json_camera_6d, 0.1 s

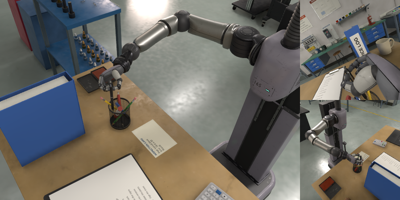R -135 -29 945, 19 84 -50, -98 15 -13, 2, tips 15 28 90, 16 46 91, 5 38 53, -8 36 47. Camera 844, 3 -70 -71
{"arm": {"position": [-0.135, -0.029, 0.945], "rotation": [0.031, -0.517, -0.855, -0.981, 0.150, -0.126], "gripper": 0.002, "thumb": [0.015, 0.028, 0.090], "index": [0.016, 0.046, 0.091], "middle": [0.005, 0.038, 0.053], "ring": [-0.008, 0.036, 0.047]}}

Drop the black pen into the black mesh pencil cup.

{"arm": {"position": [-0.135, -0.019, 0.956], "rotation": [0.031, -0.517, -0.855, -0.981, 0.149, -0.126], "gripper": 0.000, "thumb": [0.016, 0.031, 0.090], "index": [0.017, 0.042, 0.089], "middle": [0.005, 0.038, 0.053], "ring": [-0.008, 0.036, 0.047]}}
